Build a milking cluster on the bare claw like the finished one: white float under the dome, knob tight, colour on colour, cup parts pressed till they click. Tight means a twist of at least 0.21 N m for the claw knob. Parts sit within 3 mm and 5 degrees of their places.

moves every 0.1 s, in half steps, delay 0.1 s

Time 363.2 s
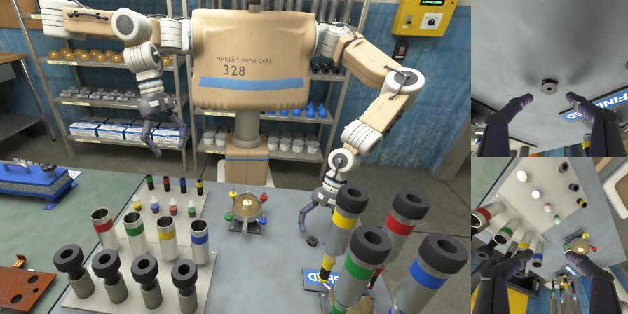C533 R459588400524594475573500569052t500466646i500534646e393515431 L565645377478594474576500435053t500535646i500465647e617550425

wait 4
L500504503t500495500i500505500
L503514503
L503518503t500495500i500505500
L503516503500498500500t500495500i500505500
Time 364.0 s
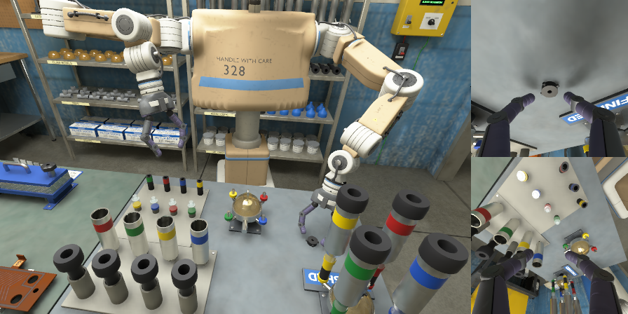C533 R459588400524594475573500569052t500466646i500534646e393515431 L565647377478594474576500435045t500531646i500469647e617551425

L501512504t500495500i500505500
L501506502t500495500i500505500
L501500502t500495500i500505500
L501498502t500495500i500505500
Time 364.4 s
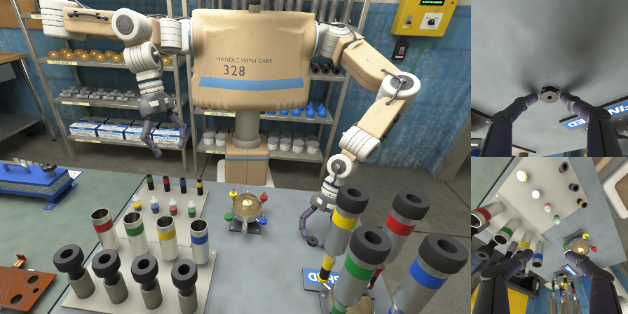C533 R459588400524594475573500569052t500466646i500534646e393515431 L565650377478594474577500436034t500525646i500474647e616553425

Lt500495500i500505500
Lt500495500i500505500
Lt500497500i500502500
Lt500492497i500512496
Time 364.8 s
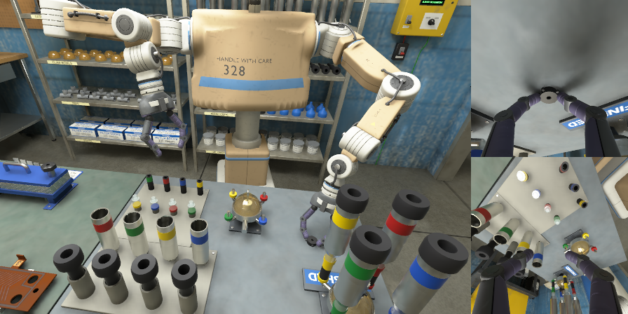C533 R459588400524594475573500569052t500466646i500534646e393515431 L565650377478594474577500436025t500520647i500478647e616553425

L500494503t500485493i500524490
L500476503500504500500t500479490i500532485
L497452503500506500500
L485426507500514500500t500480491
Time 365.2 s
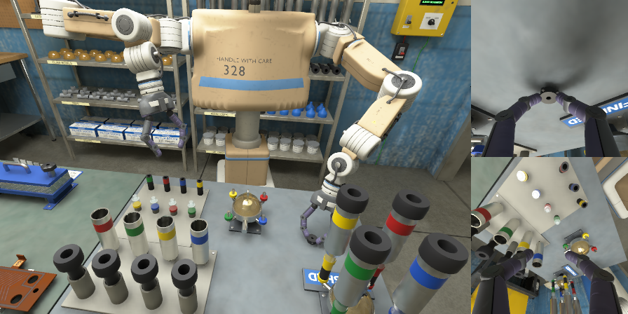C533 R459588400524594476573500569052t500466646i500534646e393515431 L565647377478594474576500435021t500518645i500480646e617552425

L469410513500522500500
L453406519500528500500
L443412525500530500500
L432420528502532499500e467448476
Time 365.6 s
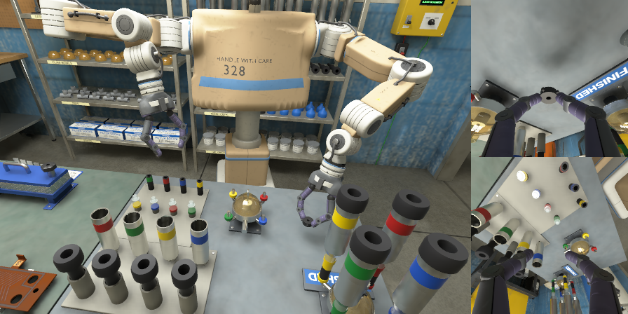C533 R459588400524594475573500569052t500466646i500534646e393515431 L558630380474594477565499424021t500518645i500480646e618543423

L426426531502534499500
L421432530503536500500
L419440532501534502500
L416446534500532500500
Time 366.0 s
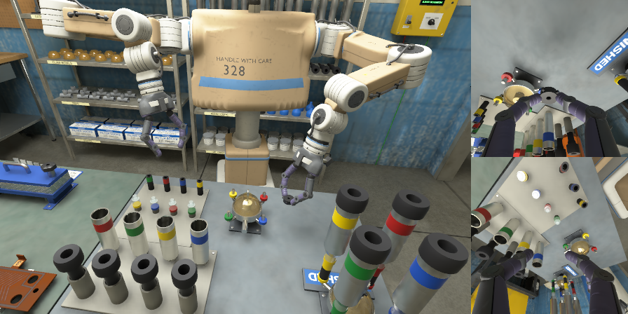C533 R459588400524594476573500569052t500466646i500534646e393515431 L542615386470594485545500411021t500518645i500480646e611534419

L412454538500532500500
L408464536500530500500
L410476536501526502500
L432502528501520502500
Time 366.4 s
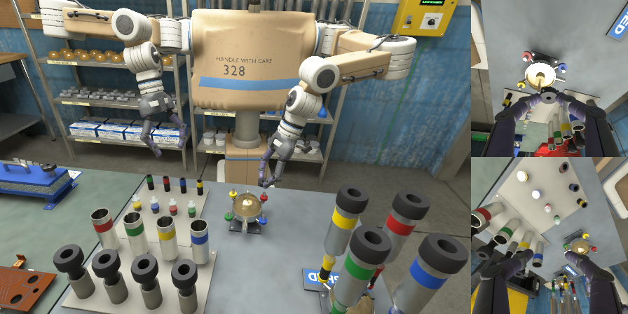C533 R459588400523594475573500569052t500466646i500534646e393515431 L523607393467594491524500403021t500518645i500480646e598528415

L459526519501514502500
L484536509
L497530503
L503518503498500501500
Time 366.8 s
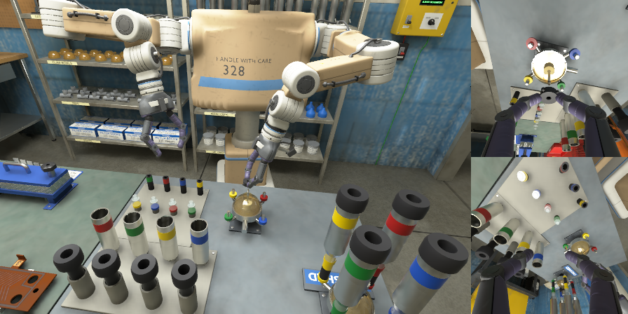C533 R459588400524594475573500569052t500466646i500534646e393515431 L515612396466594495516501401021t500518645i500480646e589531414

hold
L503498503
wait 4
L503498503
hold
hold
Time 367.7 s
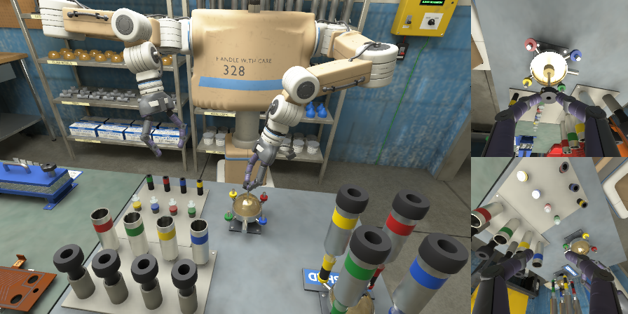C533 R459588400524594475573500569052t500466646i500534646e393515431 L516614396466594495516500401021t500518645i500480646e589533414

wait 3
L504502502500496500500
L506508500501492502500
L503514500
L503516500
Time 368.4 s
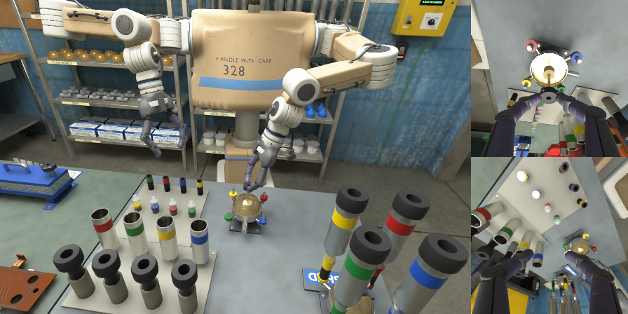C533 R459588400524594475573500569052t500466646i500534646e393515431 L516616396466594494520501402021t500518645i500480646e589534415

L501518502
L503522503
L503520503
L503516503
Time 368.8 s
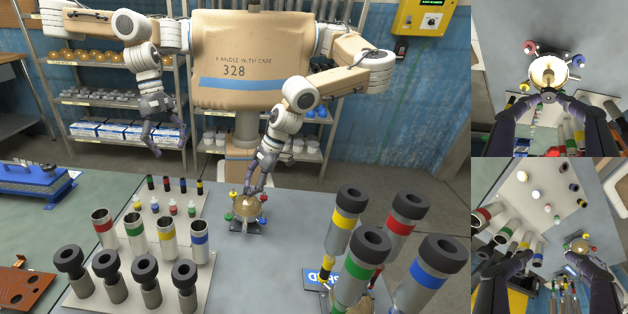C533 R459588400524594475573500569052t500466646i500534646e393515431 L516620396466594494520501402021t500518645i500480646e589537415

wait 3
L501498502t500485494i500524490
Lt500495498i500509497
Lt500501500i500499500
Lt500503500i500497500
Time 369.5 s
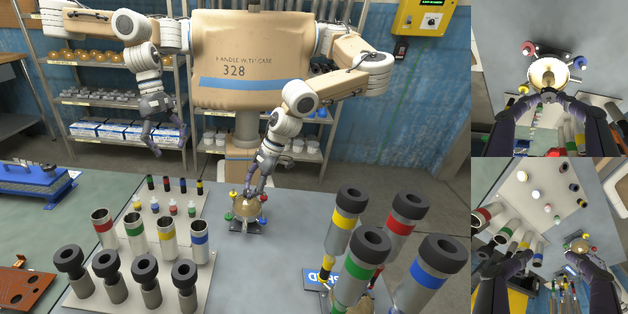C533 R459588400524594475573500569052t500466646i500534646e393515431 L516622395466594494520501402023t500519645i500479646e589538415

Lt500505500i500495500
Lt500509500i500492500
Li500494500
Li500497500
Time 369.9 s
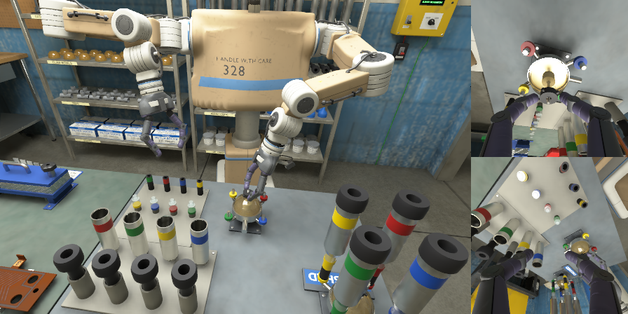C533 R459588400524594476573500569052t500466646i500534646e393515431 L516622395466594494520501402037t500526646i500473646e589538415

hold
hold
L504476502t500506500i500494500e504480499
L512454498500498500500e512466498
L539446488500494500500e533464498
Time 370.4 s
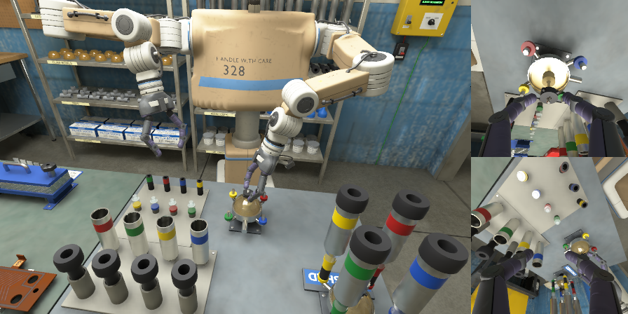C533 R459588400524594476573500569052t500466646i500534646e393515431 L516621395466594494520501402043t500530646i500470646e589537415

L567456477500490500500e555472503
L589472466500488500500
L601484462500488500500
L607496459500486500500
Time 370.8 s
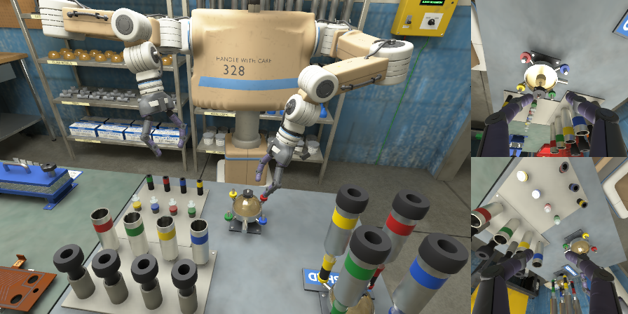C533 R459588400524594475573500569052t500466646i500534646e393514431 L527612391466594492526501403052t500535646i500466646e599531416

L607502459500484500500
L605508461500482500500
L605512461500482500500
L604516462499482498500
